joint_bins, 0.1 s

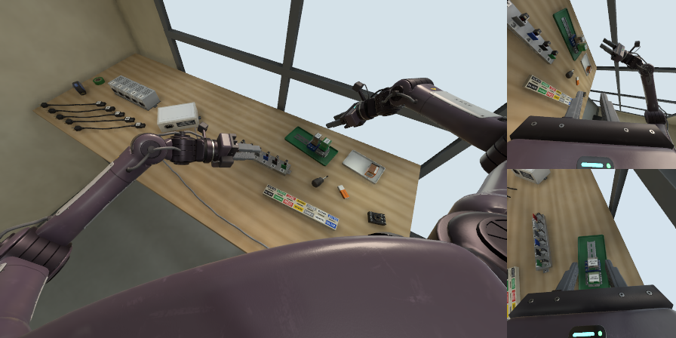R joints 65 70 -80 65 -42 20 57, 605 -480 982, 52 33 -79, 54 -84 0, 50. L joints 44 32 -57 98 -47 7 -53, 466 -105 1068, 3 -92 -40, -12 -40 91, 32. Torso joints 839. Base. Camera 123 -20 1536, 52 -13 -85, -24 -97 0

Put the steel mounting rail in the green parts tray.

129 130 129 130 126 128 128 117 128 128 128 128 128 128 128 74 128 128 128 128
